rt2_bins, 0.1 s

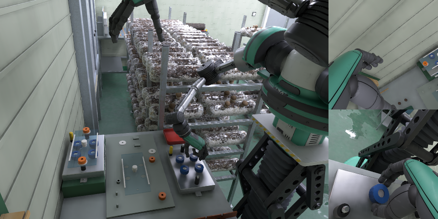R 258 -192 56, 0 2 -100, -94 34 1, 41, tips 15 18 125, 23 75 125, 6 75 126, -10 40 66, -22 39 59. L 533 -50 606, 0 0 -100, -100 0 0, 96, tips 15 12 123, 21 -106 124, 4 -106 125, -13 -107 122, -28 -104 102. Base. Camera 603 526 720, -22 -85 -48, -97 22 6

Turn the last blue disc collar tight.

0 128 128 128 127 127 128 144 128 128 128 128 128 128 128 128 128 128 128 128 128 128 128 128 128 128 128 128 128 0 128 128 128 128 128 128 128 128 128 128 128 128 128 128 128 128 128 128
